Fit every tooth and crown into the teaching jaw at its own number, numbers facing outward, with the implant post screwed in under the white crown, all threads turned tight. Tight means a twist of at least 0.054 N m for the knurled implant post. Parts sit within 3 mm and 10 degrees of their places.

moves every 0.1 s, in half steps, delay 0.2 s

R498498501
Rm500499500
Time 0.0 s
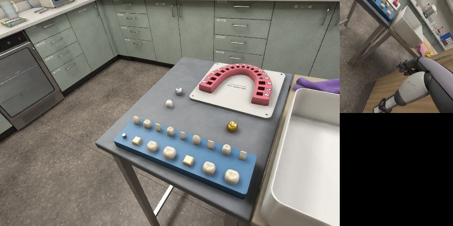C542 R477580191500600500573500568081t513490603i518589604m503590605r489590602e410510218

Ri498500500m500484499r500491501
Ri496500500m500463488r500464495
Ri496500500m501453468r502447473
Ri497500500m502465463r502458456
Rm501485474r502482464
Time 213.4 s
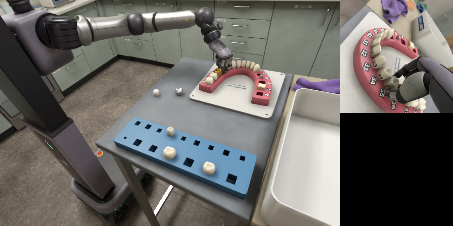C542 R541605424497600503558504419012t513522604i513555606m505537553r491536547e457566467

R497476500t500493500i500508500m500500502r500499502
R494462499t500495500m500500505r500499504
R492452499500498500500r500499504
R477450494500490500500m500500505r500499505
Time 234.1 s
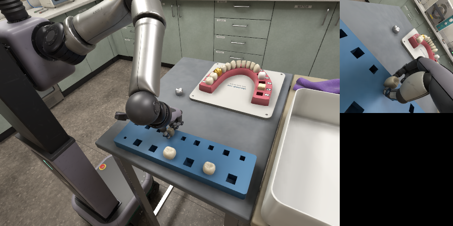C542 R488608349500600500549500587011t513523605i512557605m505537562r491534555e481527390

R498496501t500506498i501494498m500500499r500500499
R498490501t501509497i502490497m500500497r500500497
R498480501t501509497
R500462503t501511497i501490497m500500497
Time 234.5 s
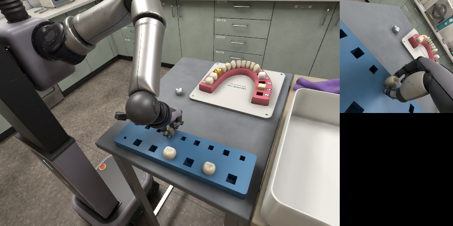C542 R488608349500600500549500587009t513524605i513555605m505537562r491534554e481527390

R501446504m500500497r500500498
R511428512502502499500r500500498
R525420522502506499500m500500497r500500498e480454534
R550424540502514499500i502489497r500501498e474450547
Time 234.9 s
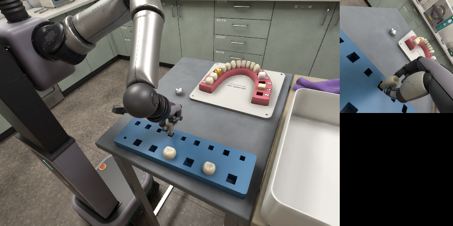C542 R488601349500600500549500587008t513525604i513554605m505537558r491534551e480525392

R575436558500520500500t501511497m500500498r500501498e475456562
R594458571500528500500m500500498r500501498e479472571
R607476579500534500500e481484574
R609488582500542500500e483494573
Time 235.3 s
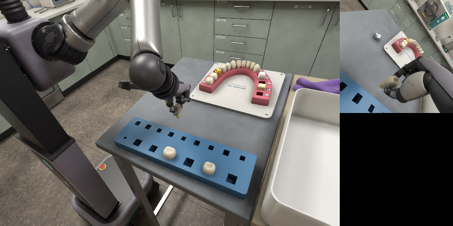C542 R497590356500600500556500583008t513525604i513554605m506537555r491535549e477518400

R612494583499546498500m500501499r500501499e484502575
R610496584499550498500e483508573
R610498584499550498500e485514569
R610498584500550497500e487522565
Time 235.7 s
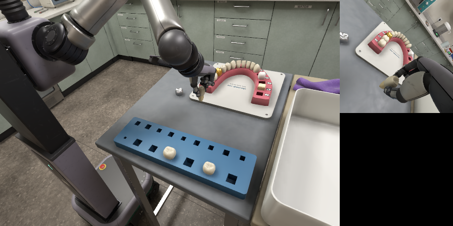C542 R515588369500600500574500567008t513525604i513554605m506537553r491536547e474516412

R610500584502550499500e489528561
R612500583502552499500e492536555
R612500583499550498500e496542549
R612498583499548498500e501548540
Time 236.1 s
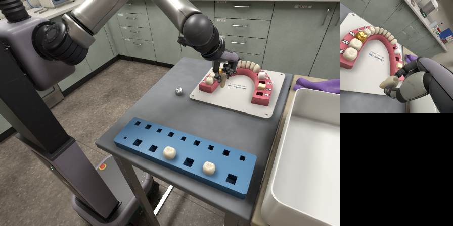C542 R534588383499600500590501543009t513525604i513554605m506538553r491536547e471519424

R610498584499542498500e508554529
R611500581500536497500e516560513
R608504578500530497500e525566497
R599512572500522497500
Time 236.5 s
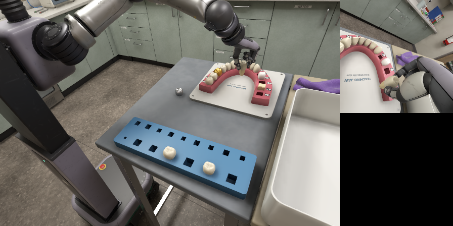C542 R553588397499600500598501518009t513525604i513554605m506538553r491536547e471526431

R585520562499516498500
R559534542
R532546521
R512544506
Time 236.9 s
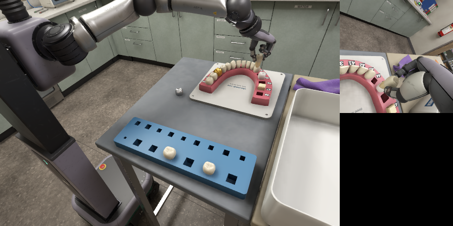C542 R569590409499600500600501505009t513525604i513554605m506538553r491536547e476537429

R501536502
hold
R496508498
hold
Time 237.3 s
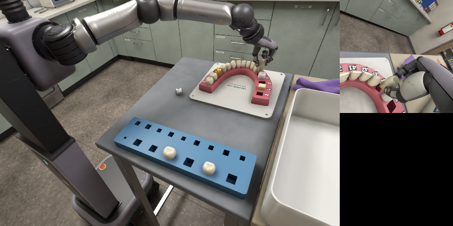C542 R572597411500600500600500504009t513525604i513554605m506538553r491536547e478543427

hold
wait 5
R496496498t502511497
hold
hold
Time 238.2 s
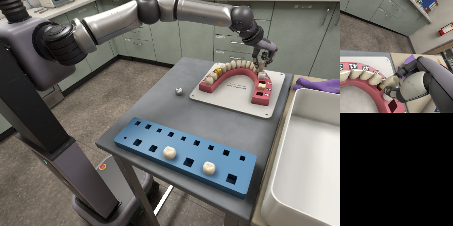C542 R572598411500600500600500504009t513525604i513554605m506538553r491536547e478543427

hold
R497500500501500494500
R496504498502502489500
R496508498
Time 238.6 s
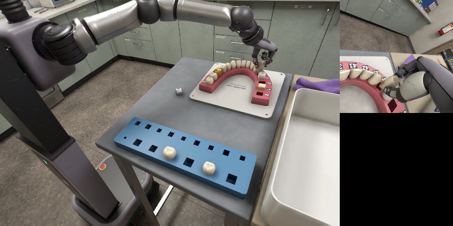C542 R572598410500600500600500504009t513525604i513554605m506538553r491536547e478543427

R494512499
R496516501e500512503
R497518500e503518500
R497522500
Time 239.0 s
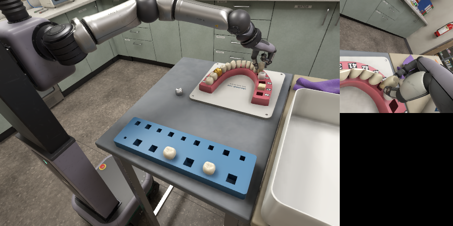C542 R572599410504600501600496503009t513525604i513554605m506538553r491536547e477543429

R497522500
R497522500
R497516500
R497510500
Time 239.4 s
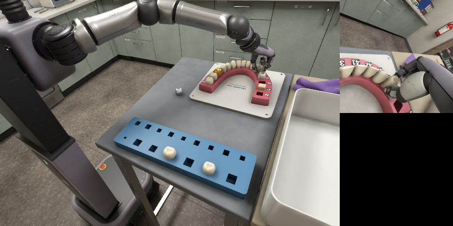C542 R572603410504600500600495503009t513525604i513554605m506538553r491536547e477545429

hold
hold
R497498500t501508498i501492498
R498496501t500503499i500497499
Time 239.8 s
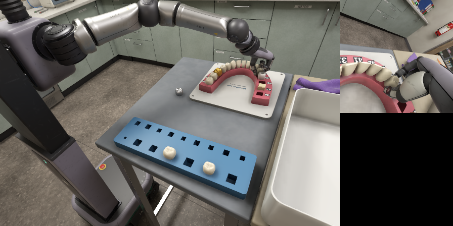C542 R572605410505600501600495503009t513525604i513554605m506538553r491536547e477546429

R498494501t500499500i500501500
R498492501t500498500i500502500
R497486500t500497500i500503500
R497476500t500496500i500504500
